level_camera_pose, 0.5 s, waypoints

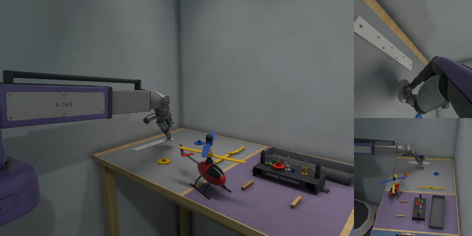R -49 337 1146, 39 91 15, -36 0 93, 0, tips 16 40 121, 16 62 122, 7 34 79, -8 29 70, -17 30 61. Base. Camera 399, -1 22 98, 100 3 0
R488584536539591515464500593000t500500500i500500500m500500500r500500500l500500500 B500500500

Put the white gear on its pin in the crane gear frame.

R510576517541591508481500598000t499504499i501496499m500500499r500501498l500501502
